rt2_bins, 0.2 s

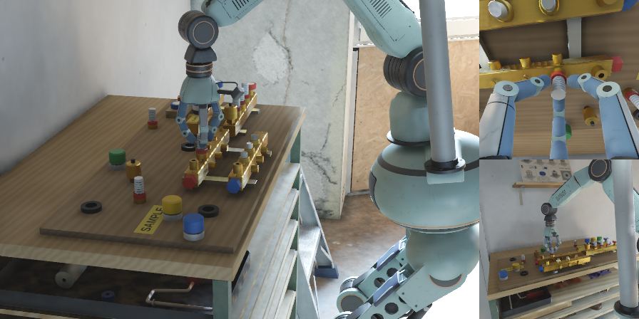R 435 260 108, 0 -1 -100, 60 80 -1, 26, tips 0 -21 146, 18 11 147, -19 10 147. Base. Camera 3 1830 700, 20 -91 -37, -98 -21 0

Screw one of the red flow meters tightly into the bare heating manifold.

0 128 128 128 129 129 212 207 128 128 128 128 128 128 128 128 128 128 128 128
